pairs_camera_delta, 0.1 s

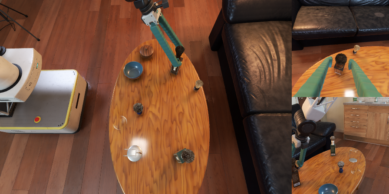R 186 -239 844, 56 44 70, -25 90 -36, 80. Camera 1314, -5 -39 -92

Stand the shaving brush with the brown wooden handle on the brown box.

position x=-3 y=-2 z=-3
